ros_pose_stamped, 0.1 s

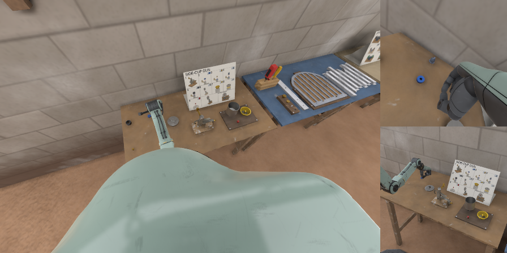R 718 3 59, 0 0 -100, 99 -15 0, 0, tips 22 45 129, 25 64 131, 8 52 89, -13 48 79. Base. Camera 92 -24 863, 46 -18 -87, -36 -93 0
pose: {position: {x: 0.7183, y: 0.0034, z: 0.0593}, orientation: {x: 0.758, y: 0.652, z: 0.001, w: 0.002}}
gripper: {position: 0.0000}
thumb: {thumb_x: 0.0225, thumb_y: 0.0455, thumb_z: 0.1287}
index: {index_x: 0.0253, index_y: 0.0638, index_z: 0.1310}
middle: {middle_x: 0.0079, middle_y: 0.0524, middle_z: 0.0893}
ring: {ring_x: -0.0135, ring_y: 0.0480, ring_z: 0.0793}
base: {forward: 0.0000, left: 0.0000, turn_left: 0.000}

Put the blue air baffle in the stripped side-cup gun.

pose: {position: {x: 0.7255, y: 0.0135, z: 0.0571}, orientation: {x: 0.761, y: 0.649, z: 0.000, w: 0.001}}
gripper: {position: 0.0036}
thumb: {thumb_x: 0.0225, thumb_y: 0.0385, thumb_z: 0.1287}
index: {index_x: 0.0244, index_y: 0.0748, index_z: 0.1310}
middle: {middle_x: 0.0078, middle_y: 0.0527, middle_z: 0.0893}
ring: {ring_x: -0.0135, ring_y: 0.0480, ring_z: 0.0794}
